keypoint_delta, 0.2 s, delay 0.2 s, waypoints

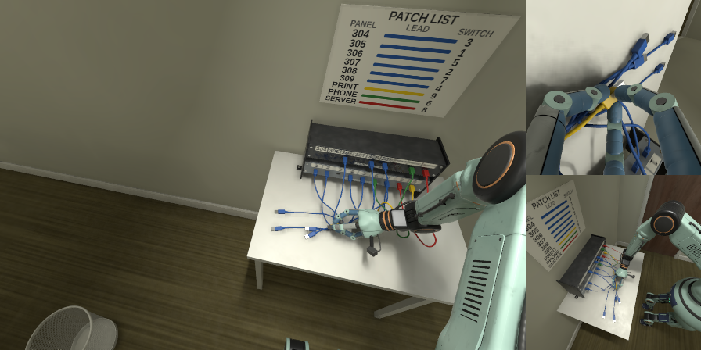R 255 725 347, -71 67 22, -49 -69 54, 9, tips 0 -13 146, 9 5 146, -12 9 146. Base. Camera 758, 0 79 62, 100 0 0

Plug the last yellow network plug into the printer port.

R498497495495493503505507493t500510495i487492492m513491492 B500500500
